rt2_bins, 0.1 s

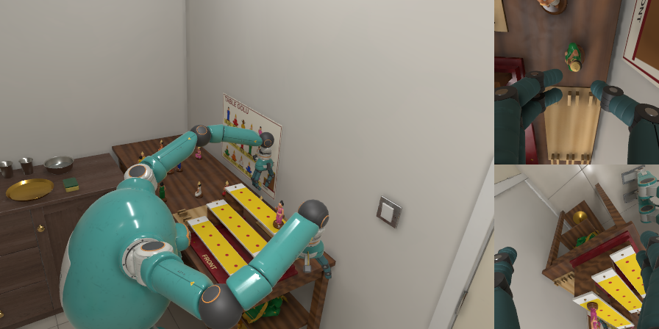R 438 -371 1165, 9 20 -98, -94 35 -1, 126, tips 0 -75 145, 12 75 146, -12 74 146. L 612 384 996, 0 0 -100, 97 24 0, 30, tips 0 24 146, 12 -23 147, -12 -23 146. Base. Camera 3 -1089 1907, 30 84 -45, 95 -31 5

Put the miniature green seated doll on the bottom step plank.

0 128 128 128 128 128 128 0 128 128 128 128 128 128 128 128 128 128 128 125 128 128 128 183 128 129 128 128 127 128 128 127 128 128 128 128
